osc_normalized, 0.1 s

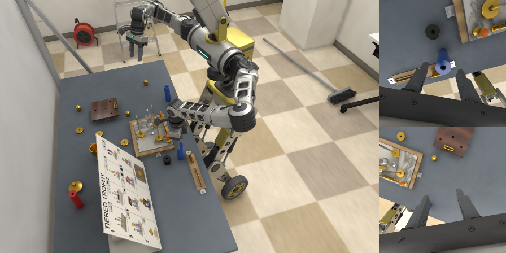R 335 -288 292, 28 9 -95, 30 -95 0, 50. L 373 195 122, 0 0 -100, -72 -70 0, 53. Base. Camera 735 944 1106, -34 -60 -73, -85 52 -4

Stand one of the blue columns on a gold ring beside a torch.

[0.000, 0.000, 0.000, 0.000, 0.000, 0.000, 0.09, -0.006, -0.003, -0.051, 0.000, 0.000, 0.000, 0.03, 0.000, 0.000, 0.000]
